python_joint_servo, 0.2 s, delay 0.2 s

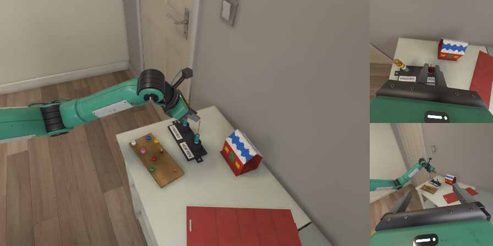R joints 30 20 0 143 -106 82 -3, 447 -105 382, 45 88 -17, 89 -45 4, 110. L joints 42 38 -19 93 -149 82 24, 752 414 186, 68 9 -73, 14 -99 0, 17. Torso joints 602. Base. Camera 557 -126 737, 20 67 -72, 97 -22 7
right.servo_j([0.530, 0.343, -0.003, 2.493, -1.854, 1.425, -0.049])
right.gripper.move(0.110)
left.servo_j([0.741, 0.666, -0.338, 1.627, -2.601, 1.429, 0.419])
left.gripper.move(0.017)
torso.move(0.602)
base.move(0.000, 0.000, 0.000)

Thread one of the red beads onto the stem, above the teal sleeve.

right.servo_j([0.528, 0.343, -0.002, 2.494, -1.854, 1.425, -0.050])
left.servo_j([0.768, 0.628, -0.345, 1.541, -2.623, 1.389, 0.381])
left.gripper.move(0.000)
